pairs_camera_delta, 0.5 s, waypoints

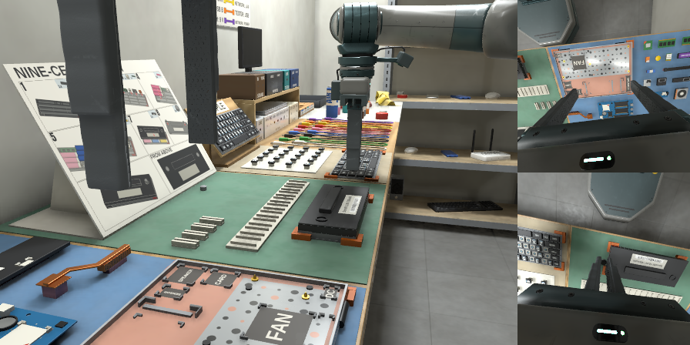R 185 -19 872, 2 96 27, -27 26 -93, 13. L -68 -20 322, 1 97 26, -28 25 -93, 128. Base. Camera 277, -1 -97 -26

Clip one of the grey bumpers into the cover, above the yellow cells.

R: position x=-32 y=+21 z=-22 rotation rx=-0.2 ry=-0.2 rz=+0.7 grip=-5 | L: position x=+0 y=-1 z=+0 rotation rx=+0.0 ry=+0.0 rz=+0.1 | base forward=+0 left=+0 turn_left=+0.0
